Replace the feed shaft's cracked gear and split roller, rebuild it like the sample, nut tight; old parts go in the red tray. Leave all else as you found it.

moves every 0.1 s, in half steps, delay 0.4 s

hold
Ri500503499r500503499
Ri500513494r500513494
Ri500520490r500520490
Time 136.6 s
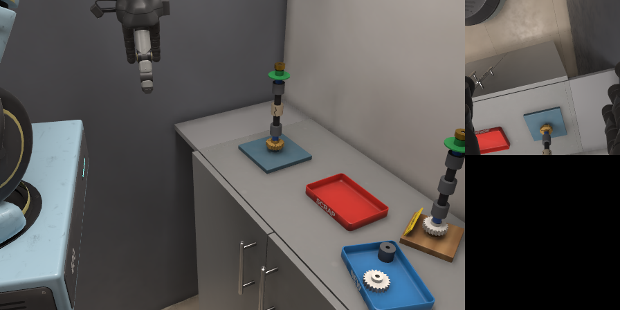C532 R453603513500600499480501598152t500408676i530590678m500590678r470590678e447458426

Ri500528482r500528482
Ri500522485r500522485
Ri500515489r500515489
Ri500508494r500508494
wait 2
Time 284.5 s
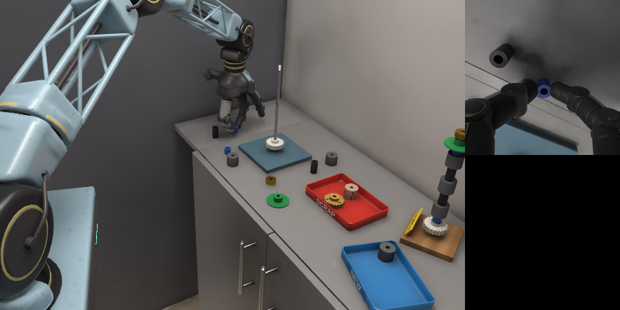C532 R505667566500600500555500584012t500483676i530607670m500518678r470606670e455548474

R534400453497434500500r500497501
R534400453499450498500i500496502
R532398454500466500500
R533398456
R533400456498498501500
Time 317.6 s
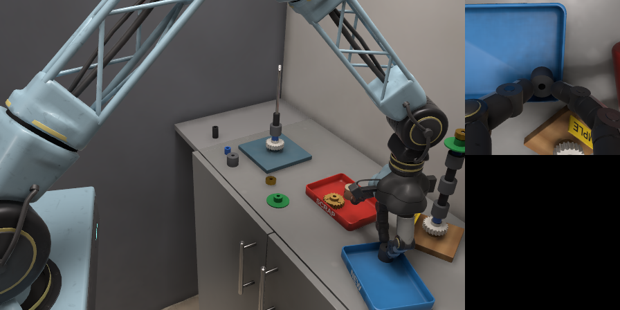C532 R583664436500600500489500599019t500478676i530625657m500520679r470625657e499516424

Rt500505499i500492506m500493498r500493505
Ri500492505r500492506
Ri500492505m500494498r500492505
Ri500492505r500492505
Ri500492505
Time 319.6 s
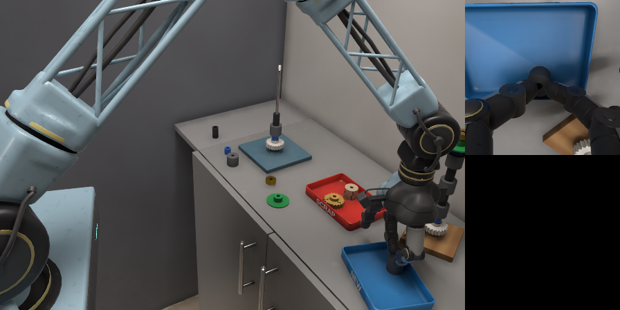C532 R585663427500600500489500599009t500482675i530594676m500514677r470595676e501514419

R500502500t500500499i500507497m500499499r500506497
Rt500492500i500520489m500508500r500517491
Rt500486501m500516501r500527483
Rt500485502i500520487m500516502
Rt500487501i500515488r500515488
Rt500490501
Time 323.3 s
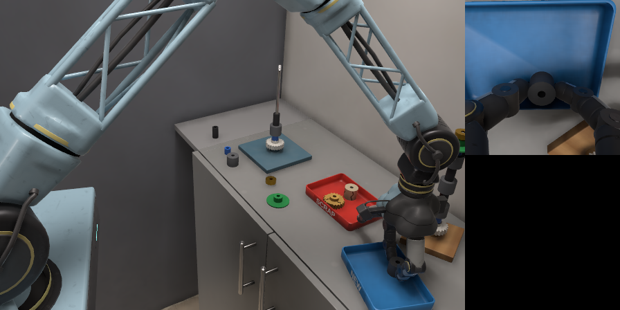C532 R585669425500600500489500599026t500474676i530623658m500523678r470623658e504517419

R481418537500492500500i500492505r500492505e450458506
R468418564498490501500i500492505r500492505
R457428586498488501500i500493504r500492504
R453438593500486500500i500493504r500493504
R452442595500484500500i500493504r500493504
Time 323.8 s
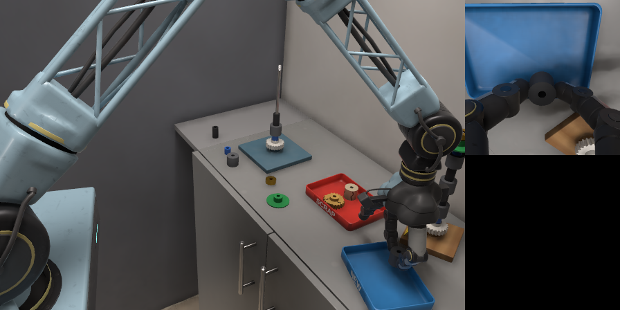C532 R585661427500600500487500599025t500474676i530610667m500522678r470610667e501513418

R452442595500484500500e446478520
R451444597500484503500i500494503r500495503e448482523
R451444597501484502500i500495503r500495503e452484517
R452440595501486502500e455484515
R451440594500488500500
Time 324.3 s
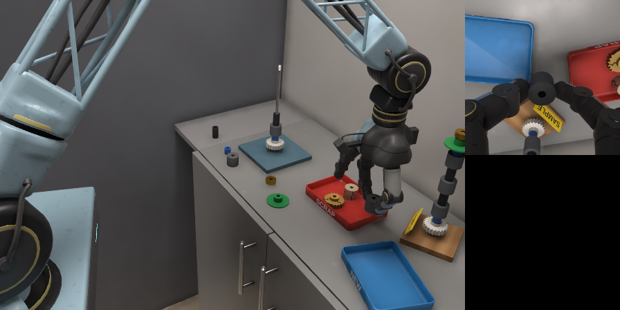C532 R574643448501600500476500597025t500474676i530600673m500522678r470600673e486504422

R451440594500490500500
R451442594500492500500
R453440593
R451440594e466500521
R451440594501504502500e465504524
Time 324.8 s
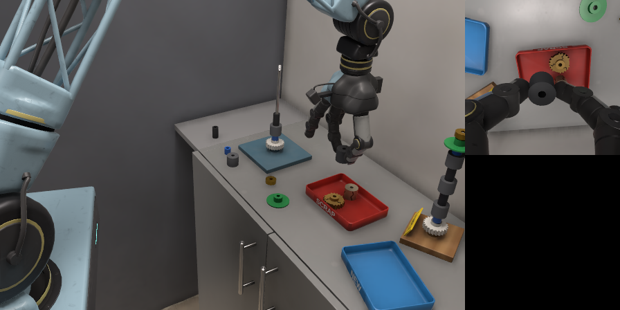C532 R563630469500600500465500594025t500474676i530595676m500522678r470595677e474500426

R453440593501510502500e467506526
R453438593501514502500
R451440594500516500500
R450444595500518500500
R449454598500516500500
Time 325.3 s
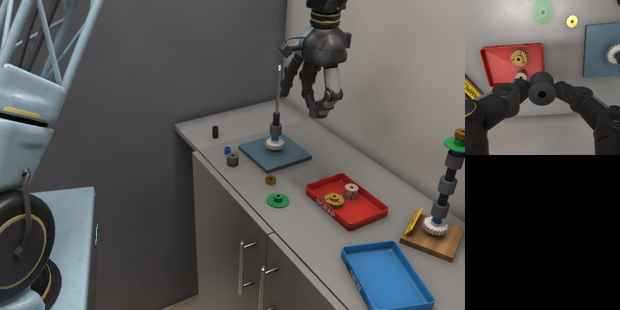C532 R549614495500600500463500593025t500474676i530595677m500522678r470594677e465499430

R450462602501512502500e483530545
R460474602501508502500e491540552
R475488597
R502500577500502500500
R529508549
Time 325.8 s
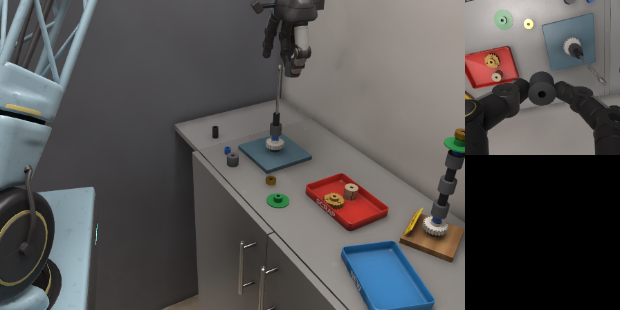C532 R537600519500600499476501597025t500474676i530595677m500522678r470594677e458502438

R535510523
hold
R506500500503500500500
hold
hold
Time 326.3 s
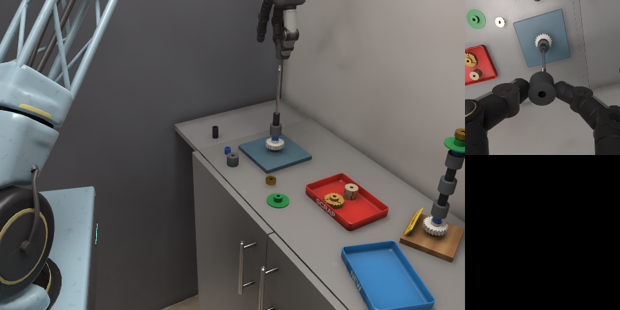C532 R534598538500600499480501598025t500474676i530595677m500522678r470594677e460514450

hold
hold
hold
R496500498
R492502496
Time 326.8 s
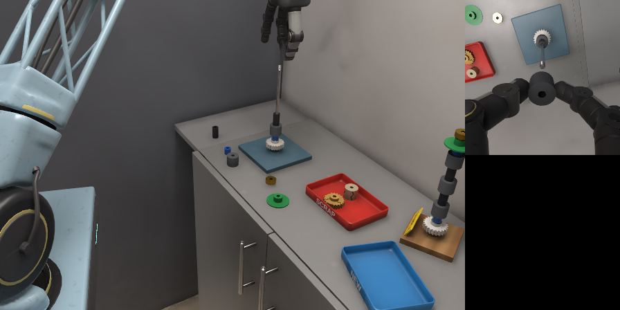C532 R537599539500600500480500598025t500474676i530595677m500522678r470594677e463516451

R489504496
R489504499
R489506499
R490506498
R492506496
R493508498
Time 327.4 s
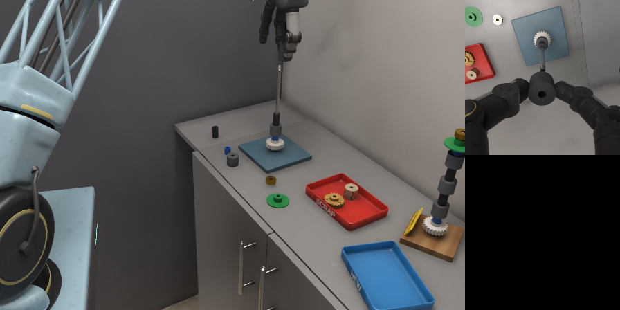C532 R536600538500600500480500598025t500474676i530595677m500522678r470594677e462515450

R494510500
R496512498
R499510498
R502510499
R500510500
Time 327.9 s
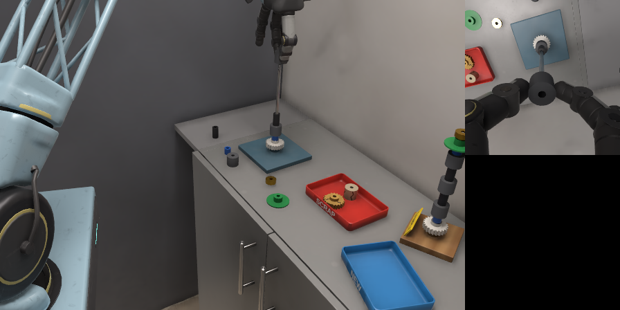C532 R533601538500600500480500598025t500474676i530595677m500522678r470594677e460514450

R500512500
hold
hold
hold
R500500497
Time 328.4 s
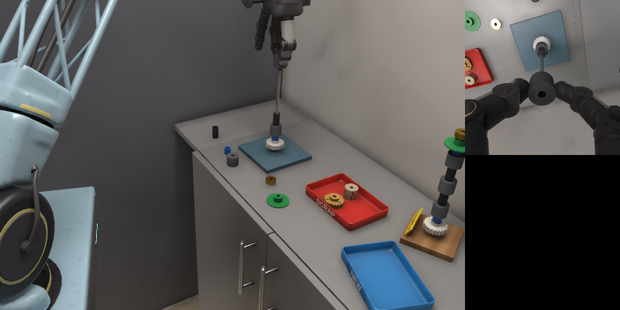C532 R533605538500600500480500598025t500474676i530595677m500522678r470594677e460514450

hold
R502510499
R500530500
R499552498500500497500e490510513
R497564500501500492500
R494568500503502479500
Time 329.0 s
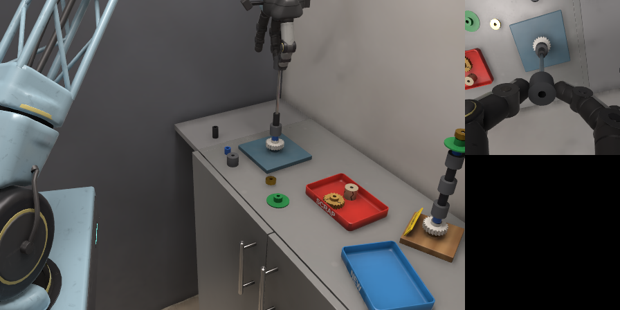C532 R533605538500600500480500598025t500474676i530595677m500522678r470594677e460514450

R493570498507502462500
R490572498511500451500
R490568498512498446500
R493566498510500450500e405504520
R492558499508500459500
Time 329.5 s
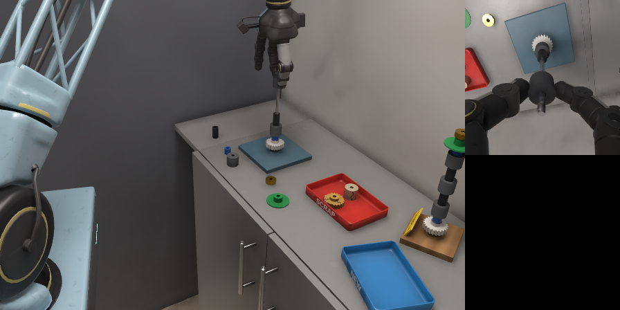C532 R533618538506600501480501598025t500474676i530595677m500522678r470594677e456516453

R494542500505500472500
R497522500503498485500
hold
hold
hold
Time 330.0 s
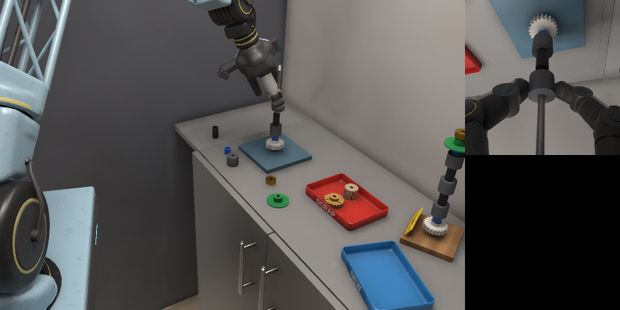C532 R532636537545589509480500598025t500474676i530595677m500522678r470594677e435515457

R500502500t500505499m500491497
Rt500502500m500497499
R500502500t500499500m500501500
R497500500
R483492496m500501500
R462484493t500499500m500501500
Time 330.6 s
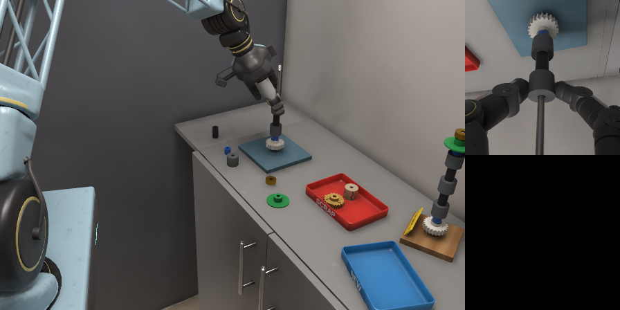C532 R532637537549587510480500598025t500474676i530595677m500522678r470594677e430517458

R433478489500502500500t500497500m500503500
R411482491500508503500t500494500i500509496m500507500r500509496
R407498514499522514500t500493500i500517491m500508500r500517491
R412518538498536525500i500518489r500518489
R428538564498550535500t500497500i500515490r500515490e521562553
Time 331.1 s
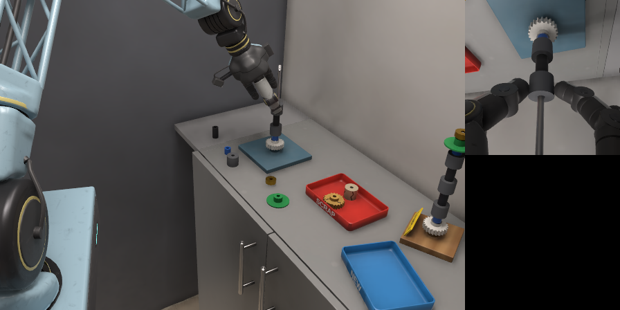C532 R529636537549587510480500598028t500472676i530595677m500524678r470594677e428515457

R439550573500558540500i500512491r500513490e541580564
R445556578505560543500i500512491r500512491e557584562
R448558578511560543500
R452558570515556540500r500505496
R457558560516550531500i500502498
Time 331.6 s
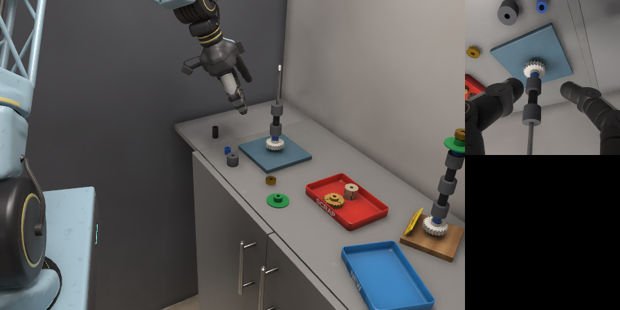C532 R509636540540592502497499600043t500466676i530610668m500532679r470610668e421518459

R473558539512532521500
R487550519508516512500
R498530504
hold
R500500500
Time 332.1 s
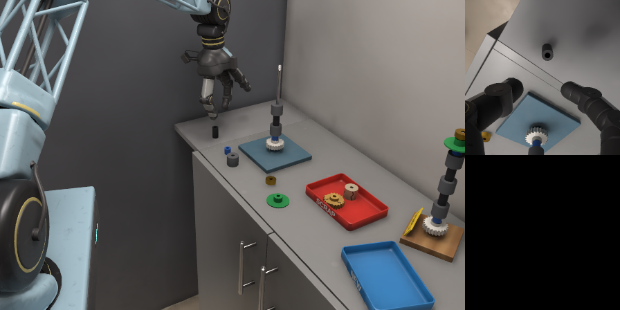C532 R493652559505600497549500587044t500465676i530624658m500532679r470624657e433536472

hold
hold
R499524498t500504500m500495500
R499546498t500506500m500494500
R499558496
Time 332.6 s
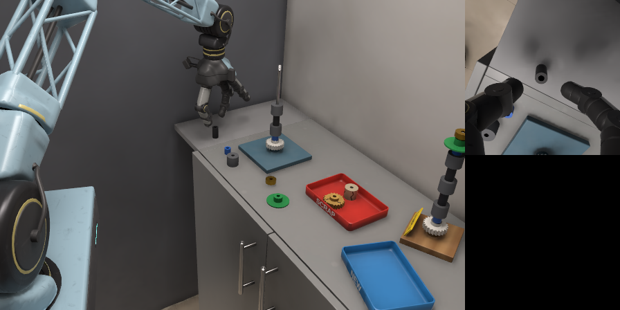C532 R491658562500600500555500584044t500465676i530624657m500532679r470624657e436539473

R502546499t500506500m500494500
R500526497t500506500m500494500e496516508
Rt500505500m500494500
Rt500505500m500494500
Rt500505500m500494500
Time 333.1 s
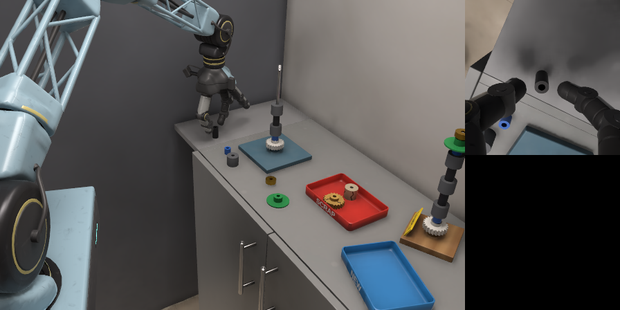C532 R491666562500600500555500584035t500469676i530624657m500527679r470624657e437543475

Rt500505500m500494500
R500500500t500505500m500494500
Rt500505500m500494500
Rt500502499m500496498
Rt500504498i500496503m500492496r500498502
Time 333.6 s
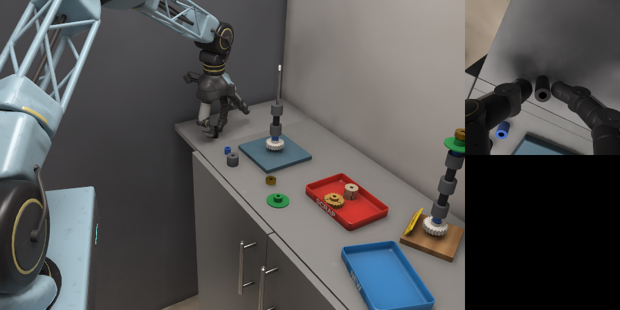C532 R491669562500600500555500584019t500476676i530624657m500519679r470624657e436545476

Rt500506497i500493506m500488494r500493506
Rt500507497i500493506m500489495r500491508
Ri500492506m500489496r500491507
Ri500492506r500491506
R500486500i500492506r500493505
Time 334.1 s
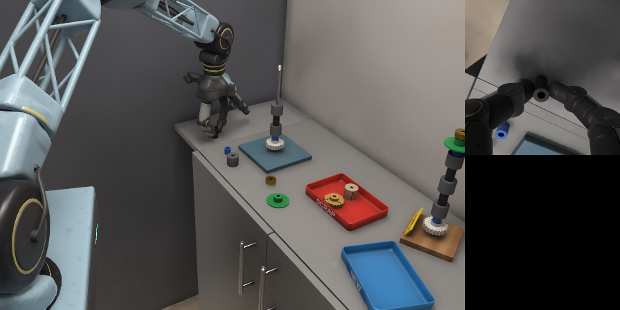C532 R491669562500600500555500584013t500479676i530622659m500515678r470624658e436545476

R500464500t500507498i500492505r500497502
R506434495500496500500i500492505
R518410484500490500500i500492505
R533398474500480500500i500492505
R546398464500472500500i500492504e520440462
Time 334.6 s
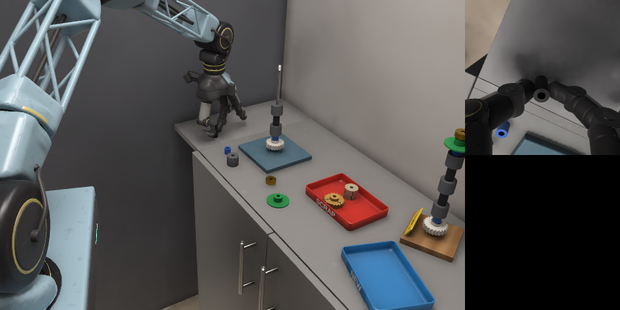C532 R491668562500600500555500584012t500480676i530611668m500515678r470607671e436545476

R553402460500466500500i500496502e525444461
R554404459498464501500i500497501
R557400459498464501500i500497501
R556402458499466498500
R554402459499466498500
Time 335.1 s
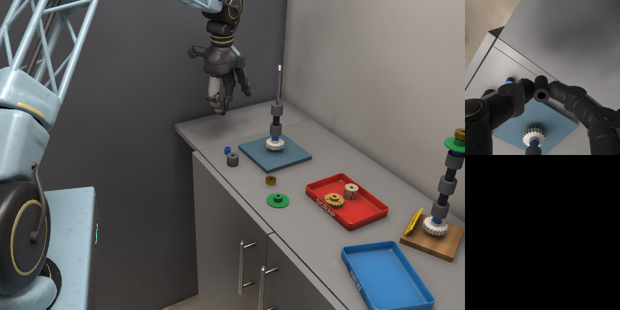C532 R497648558500600501544499590012t500480676i530600674m500515678r470605672e439532469

R553404458499466498500
R556402461498466501500e529464463
R554404459498466501500e527468464
R560410462500466500500e532478470
R568424469500470500500e540490476
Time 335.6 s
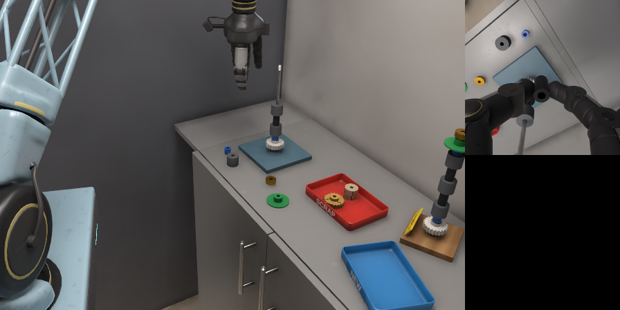C532 R512621547500600500512500599012t500480676i530595676m500515678r470605672e447518457

R573448480499478498500
R566478494497488500500
R545500501
R523504502500498500500
hold
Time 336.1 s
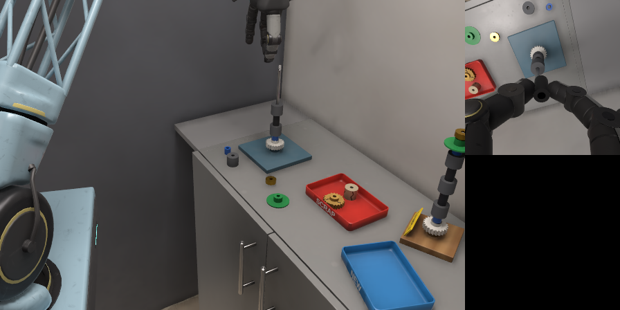C532 R525601538500600501486499599012t500480676i530595676m500515678r470605672e455511449

hold
hold
hold
hold
R500500500
